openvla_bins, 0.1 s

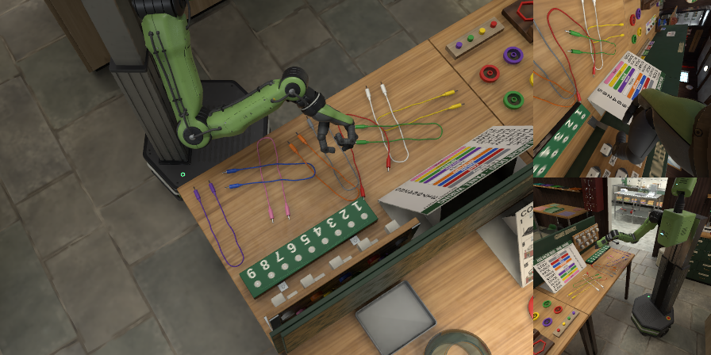R 186 -61 1581, 12 97 22, 95 -18 25, 8, tips 18 30 106, 18 64 108, 7 43 74, -10 40 66. Base. Camera 2512, -6 -36 -93

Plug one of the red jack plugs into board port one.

128 129 131 128 128 128 21 128 128 128 128 128 128 128 128 128 128 128 128 128 128 128
